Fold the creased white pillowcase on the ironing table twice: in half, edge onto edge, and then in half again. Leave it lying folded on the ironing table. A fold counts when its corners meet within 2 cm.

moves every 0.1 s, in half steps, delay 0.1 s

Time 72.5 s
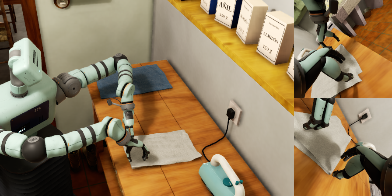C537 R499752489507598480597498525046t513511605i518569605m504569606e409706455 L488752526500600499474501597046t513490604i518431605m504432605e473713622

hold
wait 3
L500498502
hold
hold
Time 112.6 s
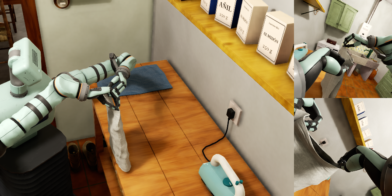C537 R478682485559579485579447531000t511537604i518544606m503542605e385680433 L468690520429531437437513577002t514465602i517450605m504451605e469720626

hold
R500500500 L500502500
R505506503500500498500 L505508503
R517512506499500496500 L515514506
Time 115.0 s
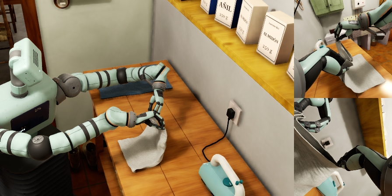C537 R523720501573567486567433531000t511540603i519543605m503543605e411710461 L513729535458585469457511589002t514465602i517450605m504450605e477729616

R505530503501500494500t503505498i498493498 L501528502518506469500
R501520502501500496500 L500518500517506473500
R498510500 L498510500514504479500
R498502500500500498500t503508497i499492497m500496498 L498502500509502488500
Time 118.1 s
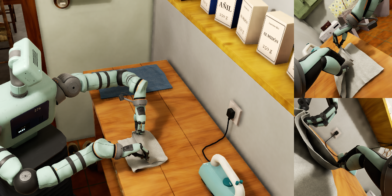C537 R507752489562578506577437513000t511540603i518544606m503542605e400734443 L499746524488599491466504594002t514465603i517451605m504451605e477732615

R496506499505500503500 L494502499
hold
hold
R497504495 L499500498
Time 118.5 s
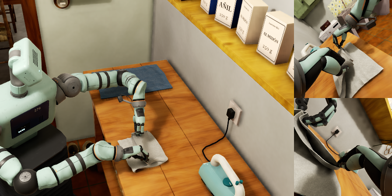C537 R507753489561579509578439511000t511540603i518544606m503542605e400735443 L498747524489599492466504594002t514465603i517451605m504451605e477732615

R498512491 L500504494
R500512490 L500508490
R500510490 L500510490
R501508488 L500508490
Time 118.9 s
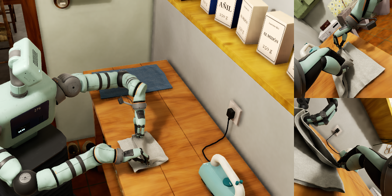C537 R508756487561579509578439511000t511540603i518544606m503542605e399736443 L499749522489599492466503594002t514465603i517451605m504451605e477733613

R501506488 L501504488
R501506488 L501504486
R501506486 L501506488
R500504490 L500506490
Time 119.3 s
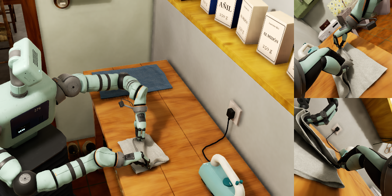C537 R509758484561579509578439511000t511540603i518544606m503542605e399737442 L500751519489599492467503594002t514465603i517451605m504451605e479735611

R498504491 L500504492
R497502495 L499500496
hold
hold
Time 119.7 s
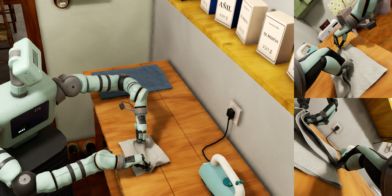C537 R509760483561579509578439511000t511540603i518544606m503542605e398737442 L500753518489599492466504594002t514465603i517451605m504451605e479736609

hold
R496492499 L496492501500502498500
R496486499 L494488500501504496500
R494478499 L492480500501504496500
R488472497 L488476499503504497500
R483470496 L480476497503504495500
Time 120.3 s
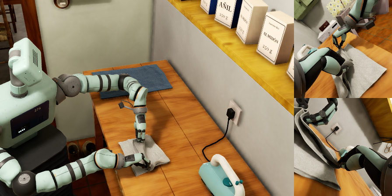C537 R509758483561579509578439511000t511540603i518544606m503542605e398736441 L500751518491599493469504595002t514465603i517451605m504451605e480735609

R477474494 L476480498503506495500
R473482493e487490478 L472488497503506497500
R469490492e483496479 L470494497501506496500
R471502493t503508497i499491497e482508483 L472502497501506494500
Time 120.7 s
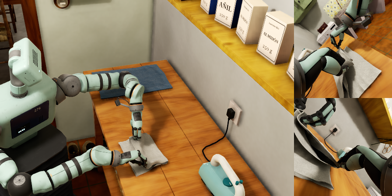C537 R504753482561579509578439511000t511540603i518544606m503542605e396733437 L495747517494600496472502596002t514465603i517451605m504451605e481731609

R472508495t503510496i499489496m500496498e483514487 L476508498503504495500
R479514495t504513495i498488495m501495497e486516490 L480512497503504497500
R486512497t504515493i498486494m501494497e491512496 L486510499503506497500
R490510498t504517492i498485493e494510499 L490508500503506497500
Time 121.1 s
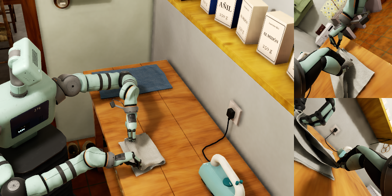C537 R499755480561579508578439511000t511540603i519543606m503542605e392736434 L490750517498600498476502597002t515465603i517450605m504451605e480732609

R494504499t505518492m500493496e498504500 L494502500503504497500
L496500501
hold
Ri501483493
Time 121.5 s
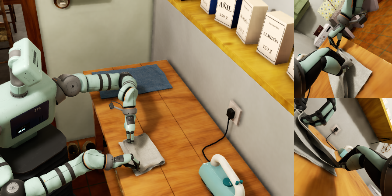C537 R498757480561579509578439511000t509539603i515545606m503542605e391738433 L490751516500600500479500598002t515465603i517450605m504451604e481732608

hold
hold
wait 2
R496498499t503514493i499487494m501498498 Lt500489496i500510496m500503499
R496500499t502497499i500502499m500509501 Lt499503500i501499499m499494500
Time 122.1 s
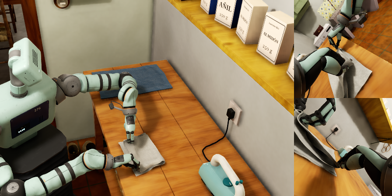C537 R498757480561579509578439511000t511540604i518544606m503540604e391737433 L490751516500600500479500598002t515465603i517450605m504451604e481732608

R494500499t501477501i499518501m499523502 Lt498519502i501486500m499484501
R488498497t501471502i497524500m500526502 Lt498524501i501482500m499483500
R483496496t501471501i499523499m501518500 L496492499t499521501i500483500m500486500
R477492494t500485500i498512499m501510499 L496486499i500491500m500493500
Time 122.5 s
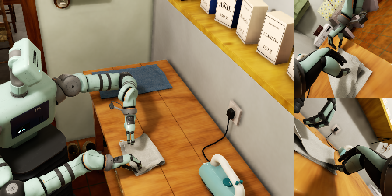C537 R497757480561579508578439511022t513524605i519557607m502559606e390738433 L490751517500600500479500598027t513479604i518440605m503438605e481732608

R473486491499500506500t500494499 L495472503t500504500i500497500e504492493
R471478491497500512500i499500500 L492454506
R469466490499500514500 L484440515
R466458487498500516500 L474436522
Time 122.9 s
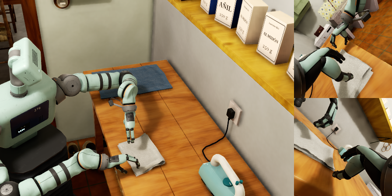C537 R492755478557582507581442511047t513510604i518569606m503569605e387734429 L489746517500600500479500598046t513490604i518431605m503431605e481729608

R465454485498500518500 L463442532
R465454483498498518500 L454452542e481464536
R469454484498498518500 L451464548e476480539
R476454488498500518500 L452474546e477496535
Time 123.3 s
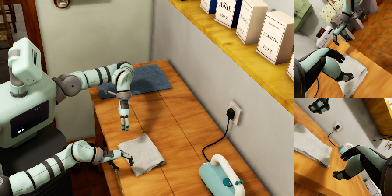C537 R485746474546588506587453512047t513510604i518568606m503569605e385720423 L482734524500600500479501598046t513490604i518431605m503431605e478718615

R482464491498500518500 L462484536e484508525
R487476493499500514500 L473492524e490508514
R493486494500500508500 L486496513e496506507
Re501490502 Le500500502
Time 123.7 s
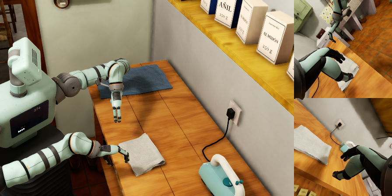C537 R481739472535593505593465513047t513510604i518568606m503569605e384708423 L474730532500600499479501598046t513490604i518431605m503431605e474719620

L496496499500500500500
hold
hold
R498496501 L498498501
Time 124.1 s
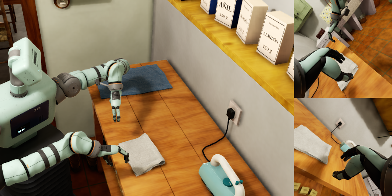C537 R480739472534594505593466513047t513510604i518568606m503569605e383706423 L473730532500600499479501598046t513490604i518431605m503431605e474719621

hold
R500498502
hold
hold
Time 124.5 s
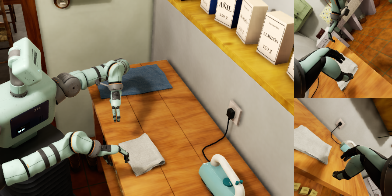C537 R481739472534594505593466513047t513510604i518568606m503569605e384706423 L474730532500600499479501598046t513490604i518431605m503431605e474719621

hold
hold
hold
hold
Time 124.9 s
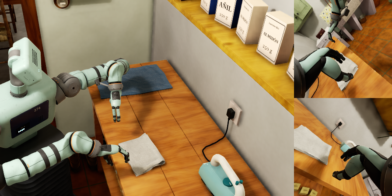C537 R481739472534594505593466513047t513510604i518568606m503569605e384706423 L473730532500600499479501598046t513490604i518431605m503431605e474719621

hold
hold
hold
hold
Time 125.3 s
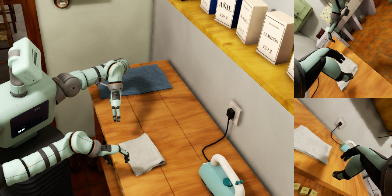C537 R481739472534594505593466513047t513510604i518568606m503569605e384706423 L473730532500600499479501598046t513490604i518431605m503431605e474719621

done
